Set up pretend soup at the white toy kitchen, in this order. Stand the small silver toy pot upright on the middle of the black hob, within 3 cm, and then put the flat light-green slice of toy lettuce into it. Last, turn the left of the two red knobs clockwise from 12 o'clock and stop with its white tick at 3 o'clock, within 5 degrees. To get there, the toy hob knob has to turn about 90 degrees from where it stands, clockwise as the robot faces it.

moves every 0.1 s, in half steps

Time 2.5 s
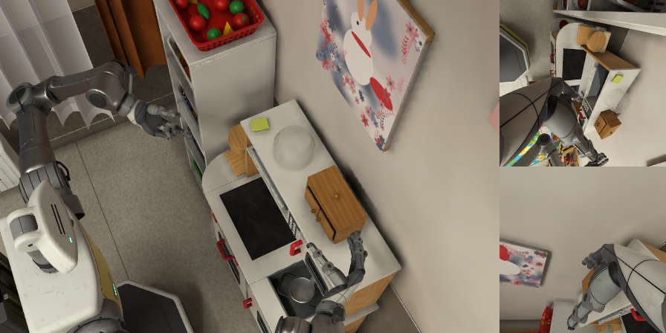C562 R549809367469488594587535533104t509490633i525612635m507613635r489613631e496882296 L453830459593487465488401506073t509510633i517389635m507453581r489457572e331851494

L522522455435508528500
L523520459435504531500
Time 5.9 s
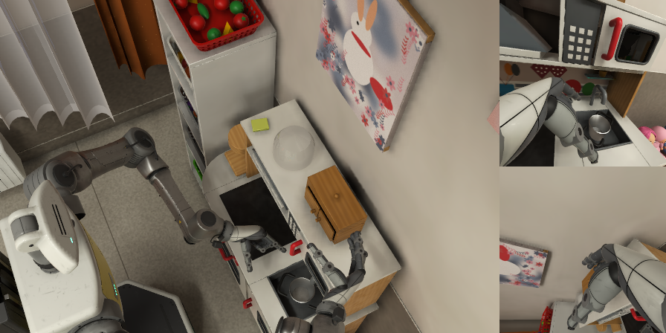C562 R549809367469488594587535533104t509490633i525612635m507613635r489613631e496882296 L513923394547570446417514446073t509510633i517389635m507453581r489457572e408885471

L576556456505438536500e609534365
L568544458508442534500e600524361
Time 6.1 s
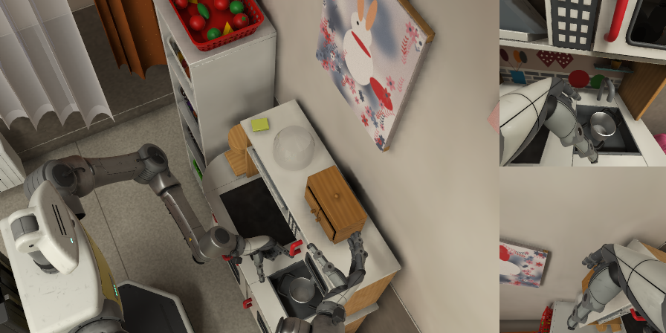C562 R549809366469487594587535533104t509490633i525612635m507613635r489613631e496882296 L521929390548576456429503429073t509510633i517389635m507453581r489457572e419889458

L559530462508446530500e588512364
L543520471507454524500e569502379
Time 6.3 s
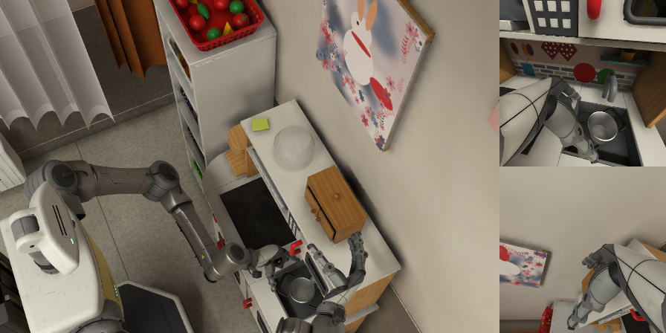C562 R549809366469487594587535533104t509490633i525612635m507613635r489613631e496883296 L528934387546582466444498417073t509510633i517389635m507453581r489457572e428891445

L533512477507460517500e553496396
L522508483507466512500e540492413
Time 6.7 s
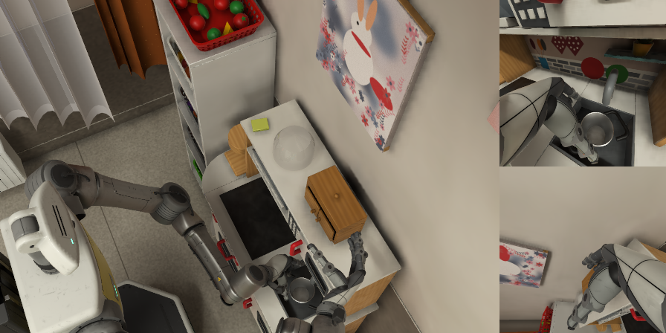C562 R549809366469487594587535533104t509490633i525612635m507613635r489613631e496882296 L533936383544587481466496406073t509510633i517389635m507453581r489457572e436890427

L502500496
hold
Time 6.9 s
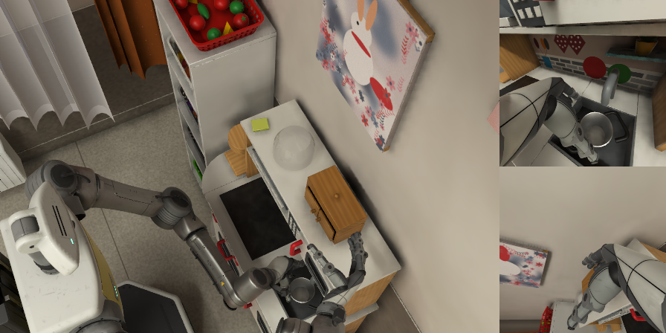C562 R549809366469487594587535533104t509490633i525612635m507613635r489613631e496882296 L534937383544588483469496405073t509510633i517389635m507453581r489457572e437889424

hold
hold
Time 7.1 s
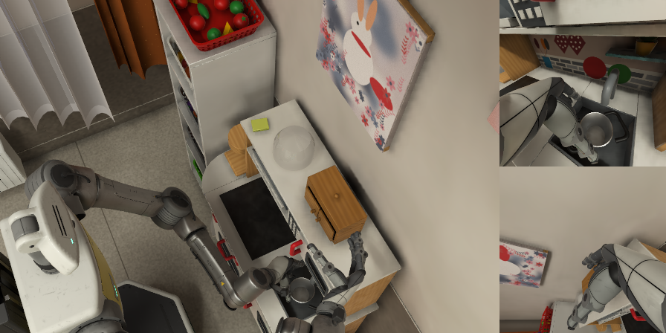C562 R549809366469487594587535533104t509490633i525612635m507613635r489613631e496882296 L534937383544588483469497405073t509510633i517389635m507453581r489457572e437889424

hold
hold
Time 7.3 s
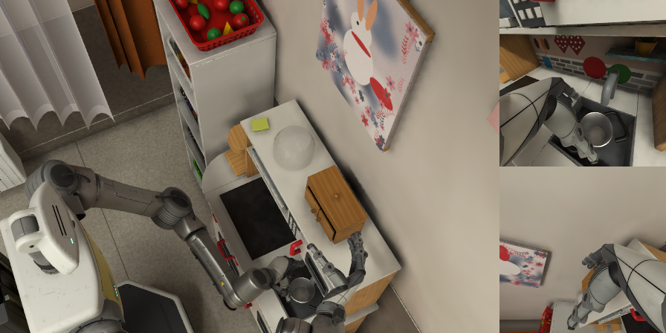C562 R549809366469487594587535533104t509490633i525612635m507613635r489613631e496882296 L534937383544588483469497405073t509510633i517389635m507453581r489457572e437889424

L498496501
hold
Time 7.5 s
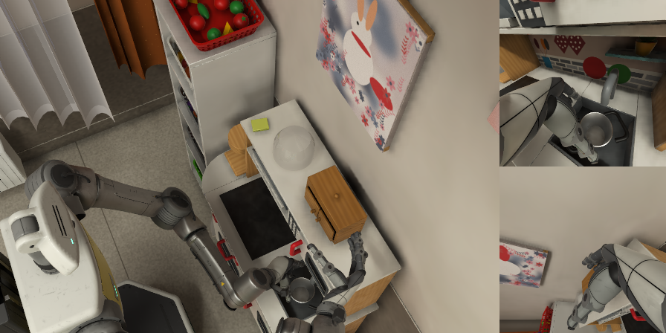C562 R549809366469487594587535533104t509490633i525612635m507613635r489613631e496882296 L534937383544588483469497405073t509510633i517389635m507453581r489457572e437889424

hold
L498500501
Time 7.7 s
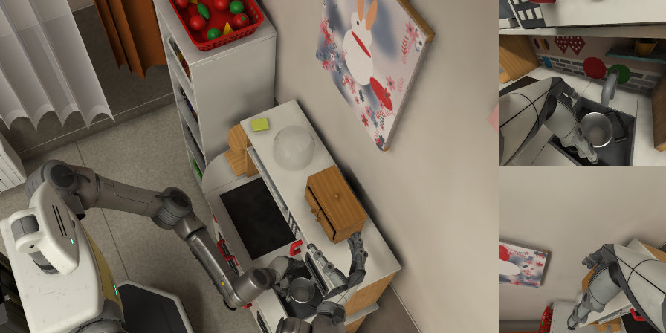C562 R549809366469487594587535533104t509490633i525612635m507613635r489613631e496882296 L534937383544588483469497405073t509510633i517389635m507453581r489457572e437889424

L502510499
L507522496
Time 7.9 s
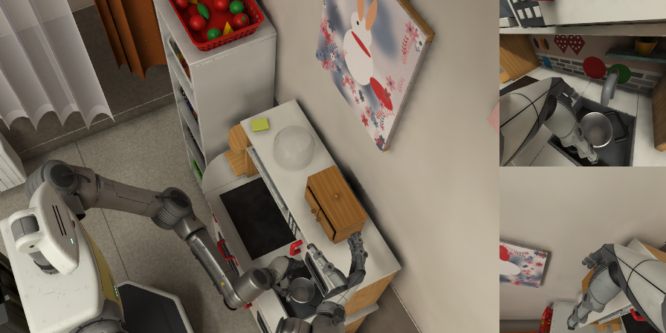C562 R549809366469487594587535533104t509490633i525612635m507613635r489613631e496882296 L534937383544588483469497405073t509510633i517389635m507453581r489457572e437889424

L512538493e519484485
L516546491e529472486
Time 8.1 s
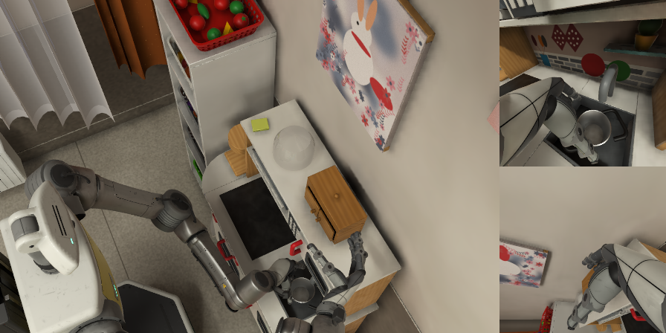C562 R549809366469487594587535533104t509490633i525612635m507613635r489613631e496882296 L536942382544588483469497405073t509510633i517389635m507453581r489457572e438888422

L517546493500500500500e529472483
L513542495e523480480
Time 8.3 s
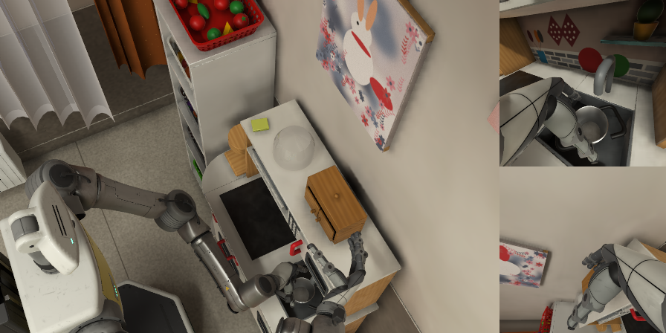C562 R549809366469487594587535533104t509490633i525612635m507613635r489613631e496882296 L538947381544588483469497405073t509510633i517389635m507453581r489457572e441885420

L508534498e516486479
L505524497e511490482
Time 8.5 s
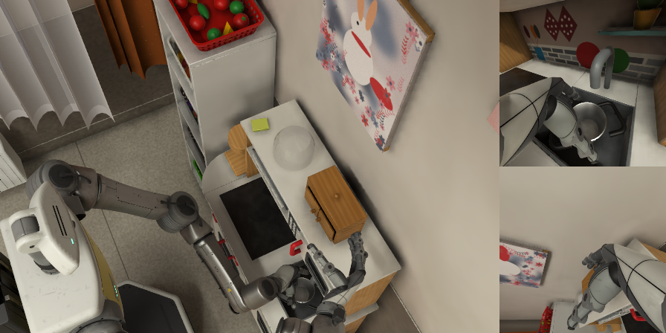C562 R549809366469487594587535533104t509490633i525612635m507613635r489613631e496882296 L539951380544588483470497405073t509510633i517389635m507453581r489457572e443884418

L502510499e506494487
Le503498494
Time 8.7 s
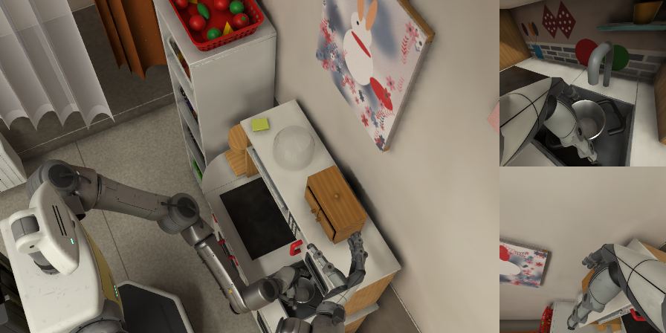C562 R549809366469487594587535533104t509490633i525612635m507613635r489613631e496883296 L540953380544588483469497405073t509510633i517389635m507453581r489457572e443883417

hold
hold
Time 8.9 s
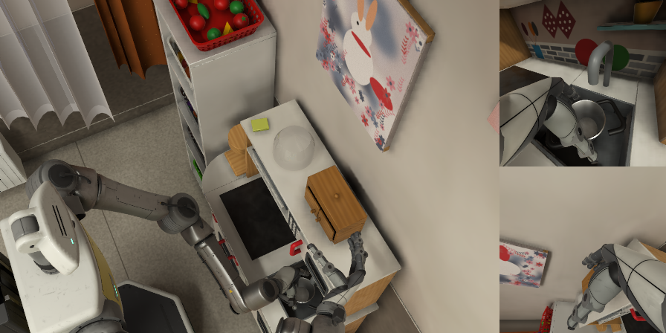C562 R549809366469487594587535533104t509490633i525612635m507613635r489613631e496882296 L540953380544588483469497405073t509510633i517389635m507453581r489457572e443883417

hold
Lt501496501i500502501
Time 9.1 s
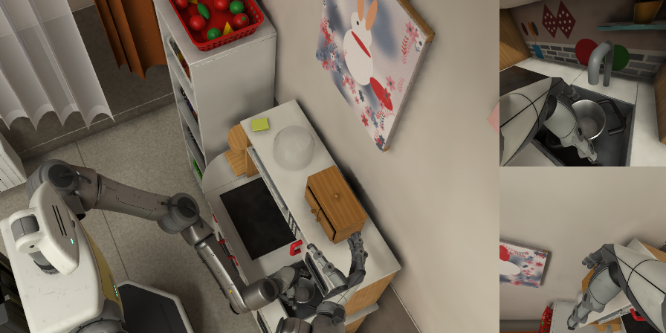C562 R549809366469487594587535533104t509490633i525612635m507613635r489613631e496882296 L540953380544588483469497405073t509510633i517389635m507453581r489457572e443883417

Lt501493501i499505501
hold
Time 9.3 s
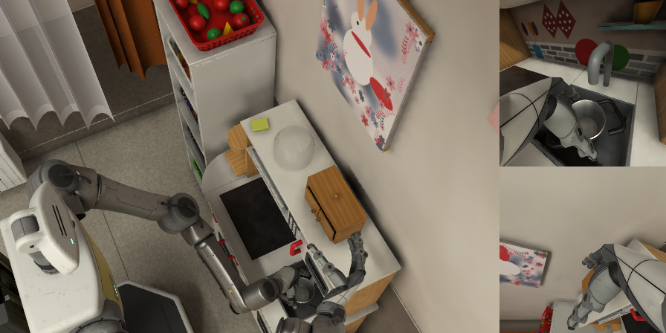C562 R549809366469487594587535533104t509490633i525612635m507613635r489613631e496882296 L540953380544588483469497405067t509506634i517392636m507453581r489457572e443883417

Lt501496500i500505500
Lt500497500
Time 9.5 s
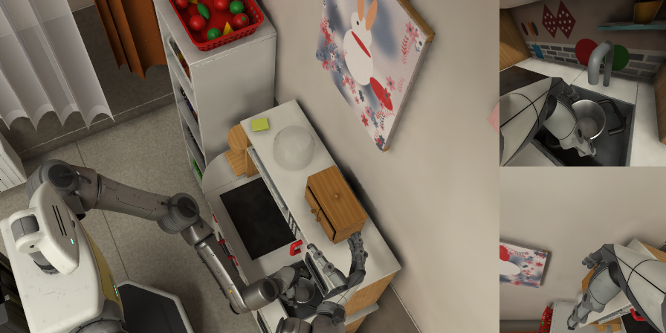C562 R549809366469487594587535533104t509490633i525612635m507613635r489613631e496882296 L540953380544588483469497405062t510503634i516395636m507453581r489457572e443883417

Lt500497500i500503500
Lt501496500i500504500
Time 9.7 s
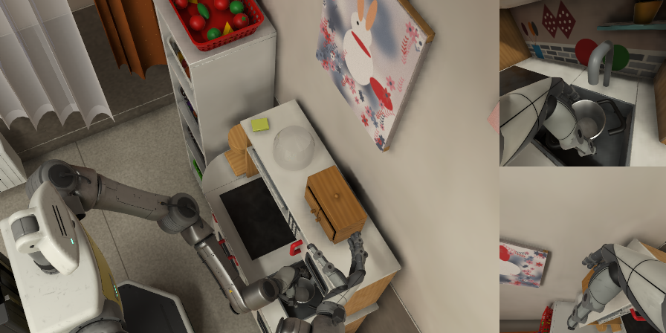C562 R549809366469487594587535533104t509490633i525612635m507613635r489613631e496882296 L540953380544588483469497405060t510501634i516397636m507453581r489457572e443883417

hold
Lt501497500i500503500
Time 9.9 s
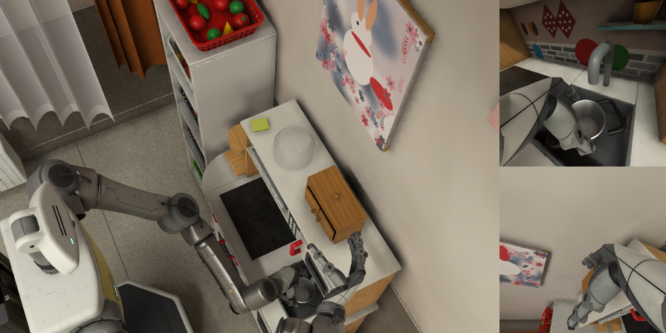C562 R549809366469487594587535533104t509490633i525612635m507613635r489613631e496882296 L540953380544588483469497405055t511498634i516401636m507453581r489457572e443883417

Lt501496500i500503500
Li500503500
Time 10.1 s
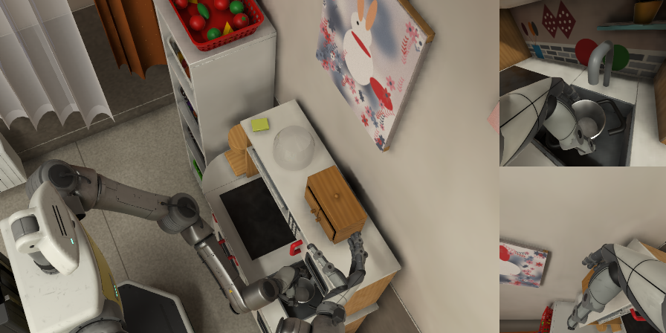C562 R549809366469487594587535533104t509490633i525612635m507613635r489613631e496882296 L540953380544588483469497405053t511497634i516402636m507453581r489457572e443883417

Lt500502500i500503500
Lt500498500i500501500
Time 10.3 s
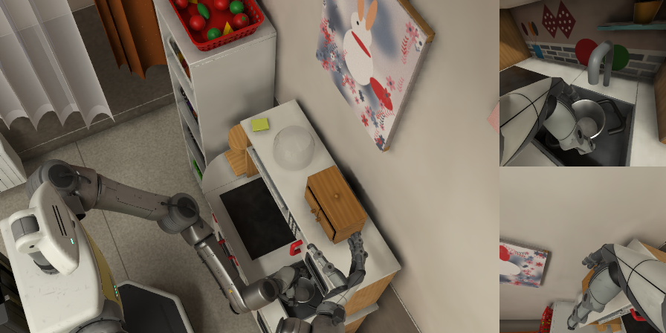C562 R549809366469487594587535533104t509490633i525612635m507613635r489613631e496882296 L540953380544588483469497405053t511497634i516403636m507453581r489457572e443883417

Lt500489500i500509500m500500497r500499498
Lt501479500i501516500r500500497
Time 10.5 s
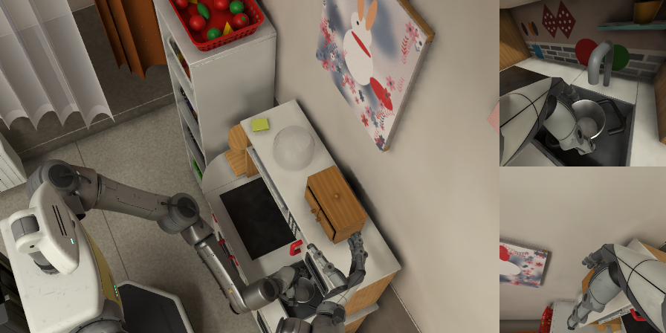C562 R549809366469487594587535533104t509490633i525612635m507613635r489613631e496882296 L540953380544588483469497405051t511496634i516404636m507453580r489457571e443883417

Lt501479499i501519499m500500496r500500497
Lt501478499i501521499m500500497r500500497
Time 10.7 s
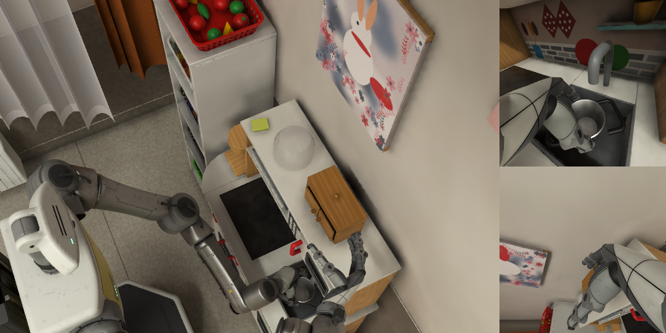C562 R549809366469487594587535533104t509490633i525612635m507613635r489613631e496882296 L540953380544588483469497405049t511494634i516404636m507453577r489457569e443883417

Lt501479499m500500497r500500497
Lt500479499m500500497r500500497
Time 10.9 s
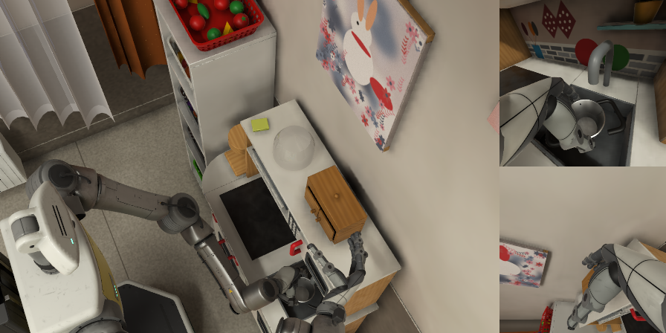C562 R549809366469487594587535533104t509490633i525612635m507613635r489613631e496882296 L540953380544588483469497405049t511494634i516405636m507453576r489457567e443883417

Lt501479499m500500497r500499497
Lt501479499m500500497r500499497
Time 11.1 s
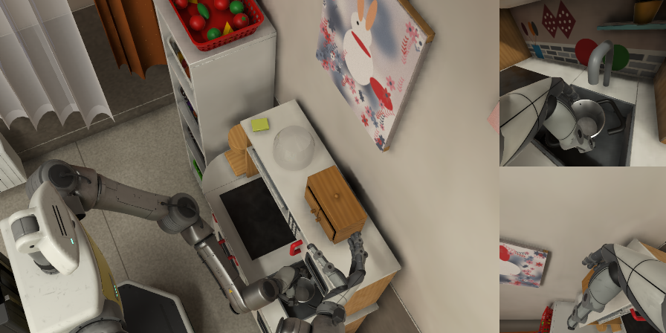C562 R549809366469487594587535533104t509490633i525612635m507613635r489613631e496882296 L540953380544588483469497405049t511494634i516405636m507453573r489456565e443883417

L498496501t501479499m500500497r500499497
L497484502t500479499m500500497r500499497e510486510
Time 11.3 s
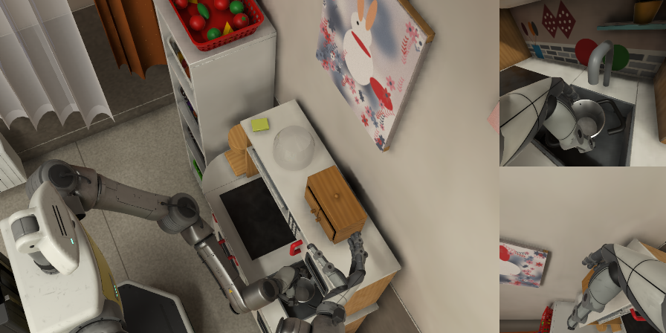C562 R549809366469487594587535533104t509490633i525612635m507613635r489613631e496882296 L540953380544588483469497405049t511494634i516405636m507453571r489456563e443883418

L489468504t500479499m500500497e515480526
L469454514500496500500t500479499m500499498r500499498e501492546
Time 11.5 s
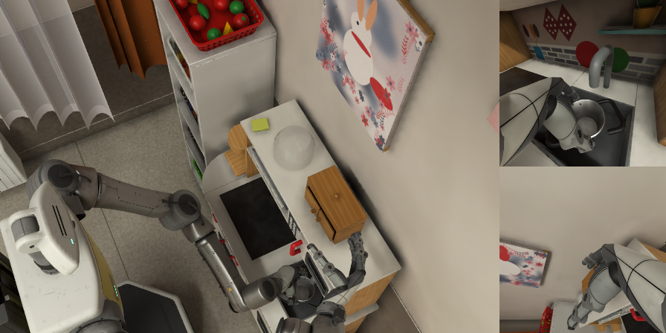C562 R549809366469487594587535533104t509490633i525612635m507613635r489613631e496882296 L539950381544588483469497405049t511494634i516405636m507453569r489455561e445881421

L447444521500494500500t500479499i502521499m500499498r500498499
L429436529500492500500t500479499
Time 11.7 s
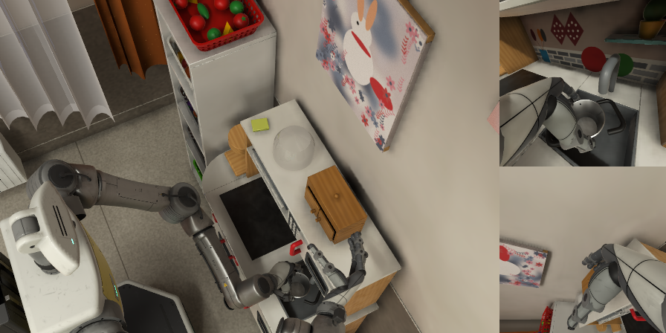C562 R549809366469487594587535533104t509490633i525612635m507613635r489613631e496883296 L534945383545588484471497404049t511494634i516405636m507452568r489454560e443882427

L420432534500492500500t500479499
L417436536501492502500t500479499e469506566
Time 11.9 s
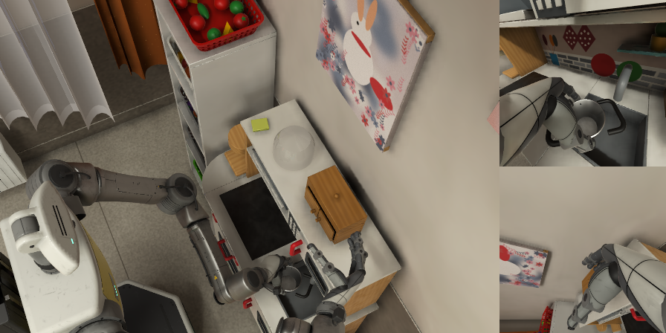C562 R549809366469487594587535533104t509490633i525612635m507613635r489613631e496883296 L526937386545588485474497403049t511494634i517405636m507452568r489453560e440883435

L415442540501490502500t500479499e469504562
L412448544501488502500t500479499e464508558
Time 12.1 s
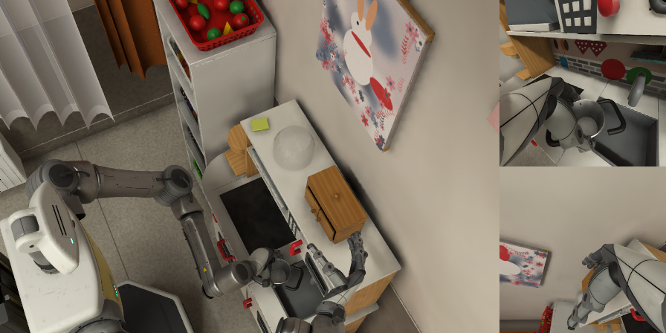C562 R549809366469487594587535533104t509490633i525612635m507613635r489613631e496882296 L517931390546588486477497403049t511494634i517405636m507452567r489453560e436884442

L412454551501488502500t500479499e458512554
L415460561501488502500t500479499
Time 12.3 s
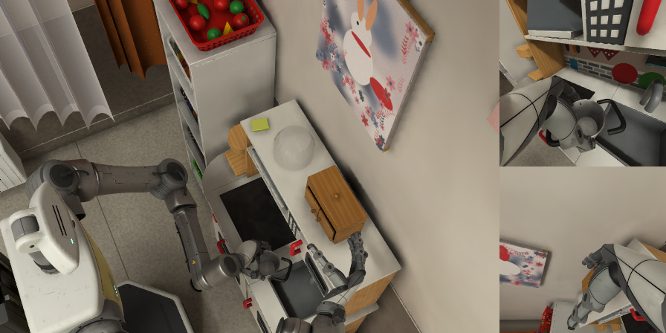C562 R549809366469487594587535533104t509490633i525612635m507613635r489613631e496883296 L508927395546588488481497402049t511494634i517405636m507452567r489453560e432885448

L421468571501486502500t500479499
L438480584501484502500t500479499
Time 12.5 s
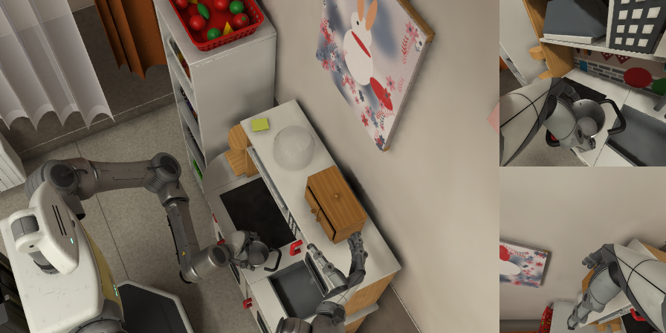C562 R549809366469487594587535533104t509490633i525612635m507613635r489613631e496882296 L500923403546588490486497401049t511494634i517405636m507452567r489453560e426886454

L454490596500484500500t500479499
L477504604500486500500t500479499
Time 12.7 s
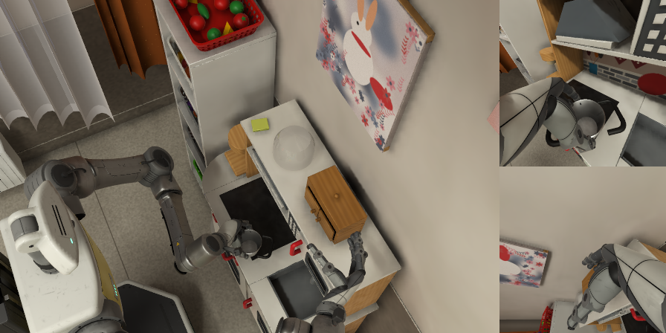C562 R549809366469487594587535533104t509490633i525612635m507613635r489613631e496882296 L495922412547588492491496400049t511494634i517405636m507452567r489453560e419887460

L496516606500486500500t500479499e459484556
L514526600501486502500t500479499e473478545
